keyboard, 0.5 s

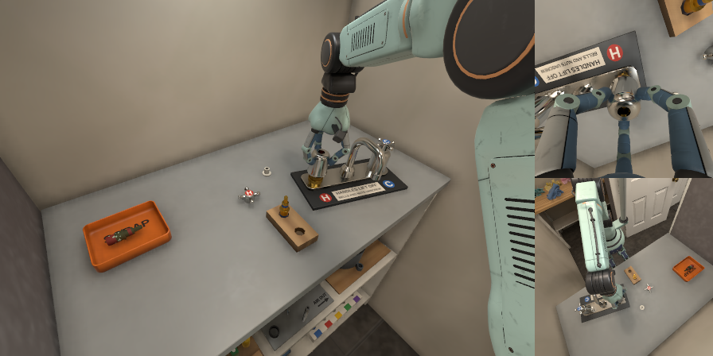R 157 390 557, 0 100 0, -88 0 47, 43, tips 0 -28 146, 25 15 146, -27 16 146. Base. Camera 490, 3 64 77, 100 -5 0

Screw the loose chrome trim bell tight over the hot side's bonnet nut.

> f22 w1 x15
